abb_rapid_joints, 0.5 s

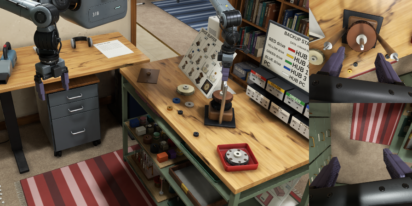R joints 16 110 -20 130 -75 12 125, 300 -463 394, 0 0 -100, 0 100 0, 94. L joints 94 43 -115 78 -69 7 -20, 554 344 257, 1 0 -100, 56 -83 0, 66. Torso joints 673. Base. Camera 1340 -1090 1099, -55 64 -54, 74 67 3
T_ROB_R: MoveAbsJ [15.8,109.8,-20.3,129.6,-75.0,12.4,125.0], vmax, fine, tool0;
T_ROB_R: g_MoveTo 94.0;
T_ROB_L: MoveAbsJ [93.7,43.0,-114.5,78.4,-68.7,6.7,-19.9], vmax, fine, tool0;
T_ROB_L: g_MoveTo 66.3;
Set_torso [672.6];
Set_base [0.0,0.0,0.0];

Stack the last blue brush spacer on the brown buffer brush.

T_ROB_R: MoveAbsJ [15.7,109.8,-20.3,129.6,-75.0,12.3,125.0], vmax, fine, tool0;
T_ROB_L: MoveAbsJ [89.1,54.2,-114.5,100.8,-65.1,-4.9,-9.9], vmax, fine, tool0;
Set_base [0.1,0.1,0.0];
